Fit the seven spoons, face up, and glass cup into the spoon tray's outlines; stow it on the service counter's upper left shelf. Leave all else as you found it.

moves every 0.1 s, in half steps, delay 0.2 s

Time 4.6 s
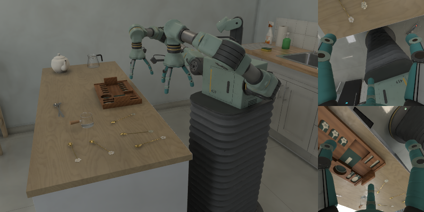C524 R466618636500600500556500417142t500418647i571541647m429541647e508571691 L514601535500600500444500583142t500582647i571459647m429459647e560555483

R504496499 L504498499
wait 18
R504492501 L504492499
R504480501e498482498 L504480499e496484503
R504460501e498464498 L504460499e498464502
R502442500e497444496 L504442499e499446504
R504432499e499436496 L504432499e499438504
R504432499e499436496 L504434499e499440504
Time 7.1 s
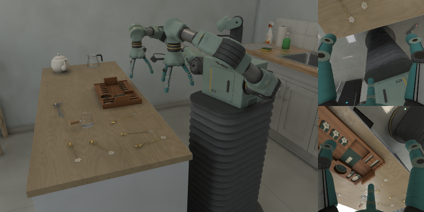C524 R466616637501600500556499417142t500418647i571541647m429541647e509569691 L513599535500600500444500583142t500582647i571459647m429459647e560553483

R504438499e497442496 L504438499e496444503
R502442500e495444497 L502442500e496446503
R502450500e494450499 L502450500e494450499
R504464499e494464501 L502466500e493462497
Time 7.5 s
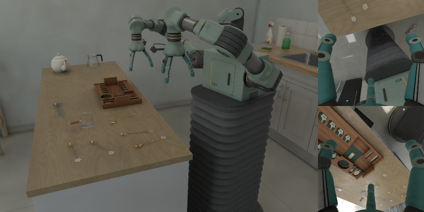C524 R466605637500600500556500417142t500418647i571541647m429541647e509559691 L514588535500600500443500583142t500582647i571459647m429459647e560543483

hold
L504494499
hold
hold
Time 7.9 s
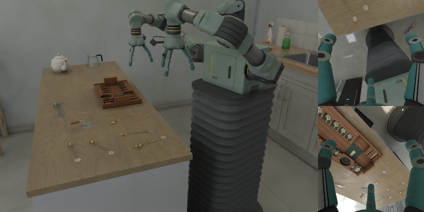C524 R466599637500600500556500417142t500418647i571541647m429541647e508552692 L513582535500600500443500582142t500582647i571459647m429459647e560536483

hold
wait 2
R502496502
R500496502498498500500
R499496506498496502500
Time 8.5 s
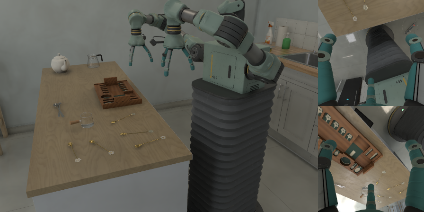C524 R466599637500600500556500417142t500418647i571541647m429541647e508552692 L513582535500600500443500583142t500582647i571459647m429459647e560536483

R496498509496494503500
R492498512494492503500
R488498514493490503500
R487498517491488504500
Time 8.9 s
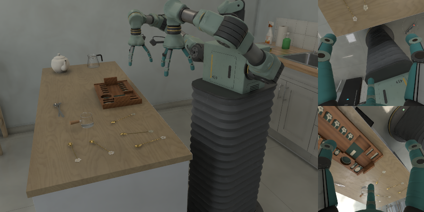C524 R465599637500600499558499419142t500418647i571541647m429541647e509553692 L513582535500600500443500583142t500582647i571459647m429459647e560536483

R483498519491486504500
R482500522489484506500
R478502524489482506500
R476506525487478508500
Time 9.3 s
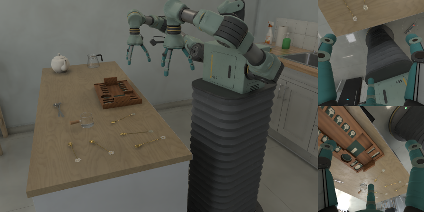C524 R462599640498600493564496423142t500418647i571541647m429541647e510556694 L513582535500600500444500583142t500582647i571459647m429459647e560536483

R474506525487476508500
R472510524488472510500e500538512
R468510522488470512500e496546511
R466514523486468513500e494550509
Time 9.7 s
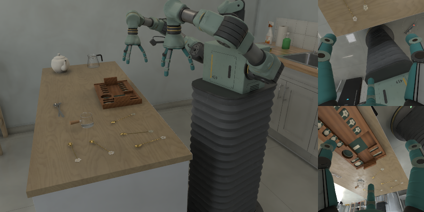C524 R457600644495599485573493432142t500418647i571541647m429541647e511561697 L513582535500600500444500583142t500582647i571459647m429459647e560536483

R463514519486466515500e491548506
R463516517487462517500e486550503
R459518512489460518500e484550499
R457518508490458520500e477550494
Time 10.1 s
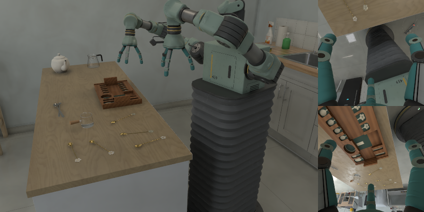C524 R451603647492597476584494447142t500418647i571541647m429541647e511568699 L513582535500600500444500583142t500582647i571459647m429459647e560536483

R454518503492456520500e472548489
R451516499494454523500e469542485
R450514493497452525500e466536482
R449510489497450527500e466530480
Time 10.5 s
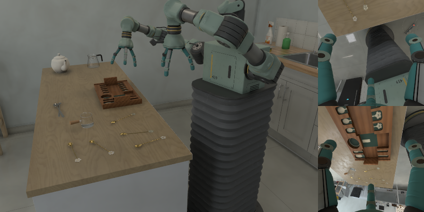C524 R443606649488594468595501469142t500418647i571541647m429541647e509576699 L513582535500600500444500583142t500582647i571459647m429459647e560536483

R448506485499448529500e463526476
R446500482502448530500e460522471
R445496480504448532500e457518467
R445488478506448533500e456514461
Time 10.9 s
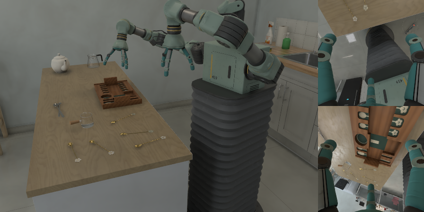C524 R434608647484591463599516496142t500418647i571541647m429541647e504581696 L513582535500600500444500583142t500582647i571459647m429459647e560536483

R445482480510448533500e458500463 Le494500503
R445474480513448534500e460490463 Le497500505
R446466482515448536500e462480460
R442454484520444541500e464470460
